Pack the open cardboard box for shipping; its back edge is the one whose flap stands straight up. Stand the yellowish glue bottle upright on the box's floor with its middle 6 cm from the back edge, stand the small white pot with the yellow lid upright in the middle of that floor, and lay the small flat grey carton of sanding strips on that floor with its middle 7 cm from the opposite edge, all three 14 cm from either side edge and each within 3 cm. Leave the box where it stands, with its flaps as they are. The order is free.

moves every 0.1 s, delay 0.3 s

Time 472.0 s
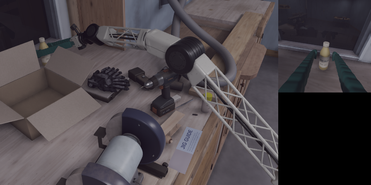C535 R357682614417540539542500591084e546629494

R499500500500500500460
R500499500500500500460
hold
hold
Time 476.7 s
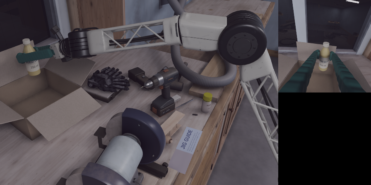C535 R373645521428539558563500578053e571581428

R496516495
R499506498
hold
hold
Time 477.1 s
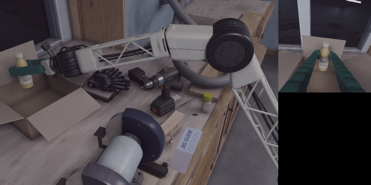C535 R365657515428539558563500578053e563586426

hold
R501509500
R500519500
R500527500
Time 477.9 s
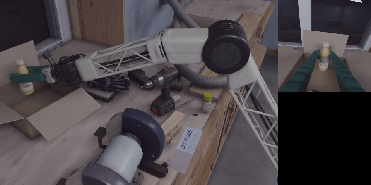C535 R365666514428539558563500578053e561587427

R501518500
R501514500
R501509500
hold
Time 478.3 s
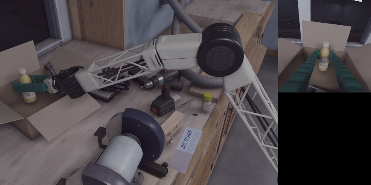C535 R365677514429539558563499577053e558589427

hold
R500501500
R500501500
R500501500500500501530
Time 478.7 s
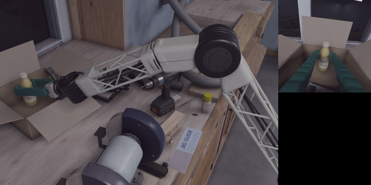C535 R365681514429539558563500577053e556590428

R500500500500500500500
R500500500500500499500
hold
hold
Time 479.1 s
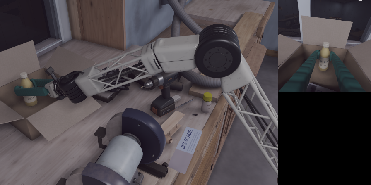C535 R365681514429539558563500577053e556590428

R500499500
hold
hold
hold
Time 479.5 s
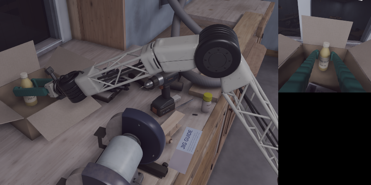C535 R365681514429540558563499577069e556590428

R506491495
R514481491
R524473486
R531474483
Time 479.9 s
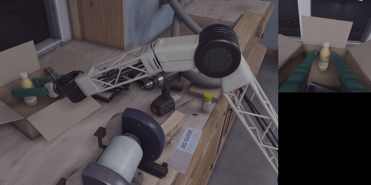C535 R365681514429540558563499577084e556590428

R539472480
R544474481500500499503
R547477482
R549479482
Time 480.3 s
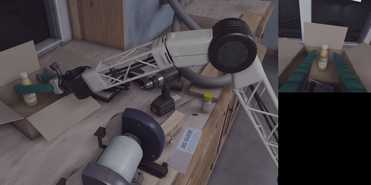C535 R374672508429539558563499578084e567583424

R550480483498501498500
R551482484497501496500
R551484485496502495500
R552484486496502495500
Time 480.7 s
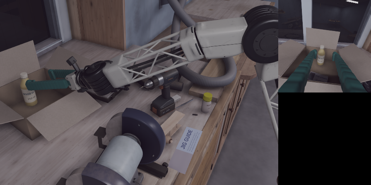C535 R393661500428538558563499578087e587572418

R552485487495502495500
R553485488495502494500
R553486489494503493500
R554486491494503493500
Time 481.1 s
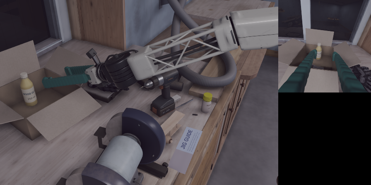C535 R415654493430543557563500577087e608564414

R554486492494502493500
R554486494494502493500
R554486495494503493500
R554487496494503493500
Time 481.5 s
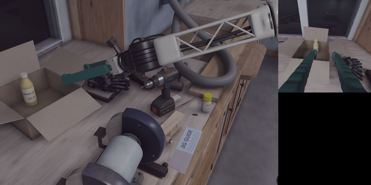C535 R437647488435551556565501576087e629559410

R555487497494502493500
R555487499494502493500
R555488499494503493500
R555490500494503493500
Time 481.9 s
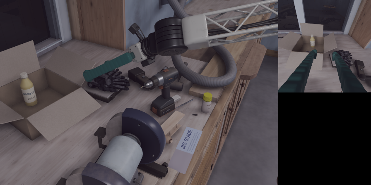C535 R461641485440560554567501574087e649557407

R555492500495503493500
R556494500495503493500
R556496500494503493500
R556498500494503493500
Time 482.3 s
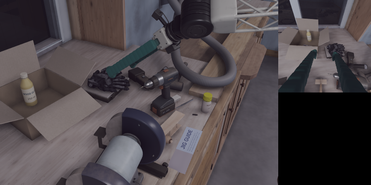C535 R484636484446568550569502572087e667557404

R556503501495502493500
R556507501495502493500
R555511502495503493500
R553515502495503493500
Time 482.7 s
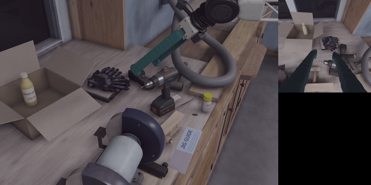C535 R508635484452575546571502570087e682559399

R553519504495503493500
R552523505494503493500
R549526506495503493500
R548528507495503493500
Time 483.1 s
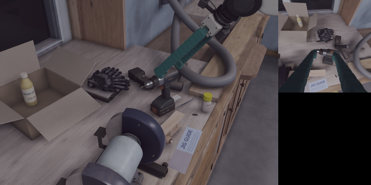C535 R531639484459581541573502569087e694561391

R548529508496503493500
R546531510497502494500
R544530510498502495500
R541530510499502495500
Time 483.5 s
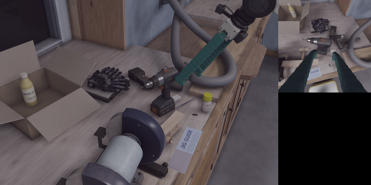C535 R553650486465587536574503567087e699563380

R537527509499502496500
R532524508
R526521508
R521517507501501497500
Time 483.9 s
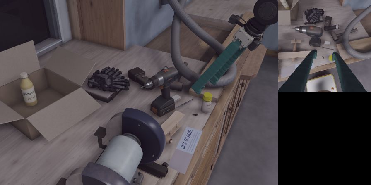C535 R572663490469590532575502566087e698566368

R512510503
R505504501
hold
hold
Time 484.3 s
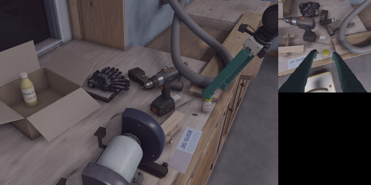C535 R583672493471590532576502565087e695567360

hold
R497510503500500500483
R493521506
R490529509
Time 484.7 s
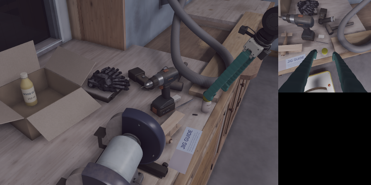C535 R584673493472590532576500565087e696567360

R491531510
R491529510
R493524508
R494519507
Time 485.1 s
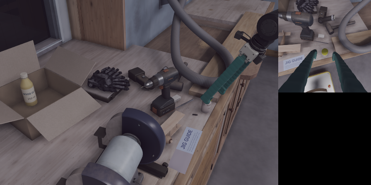C535 R582680495473591532576500565087e693565364

R496514505
R498507503
hold
R500500500
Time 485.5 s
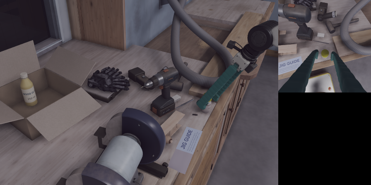C535 R579691499473591532576500565070e688563370

R500500500500500500460
R500500500500500500460
R500500500500500500460
hold
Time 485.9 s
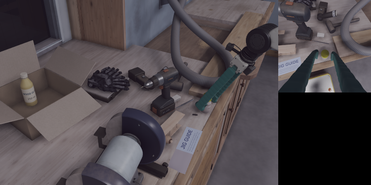C535 R578693500472591532576500565070e687563371

hold
R500500500500500500460
R500500500500500500460
R500500500500500500460
R500500500500500500490
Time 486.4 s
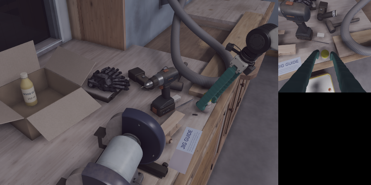C535 R578693500472591532576500565056e687563371

R500500500500500500490
R500500500500500500490
hold
hold
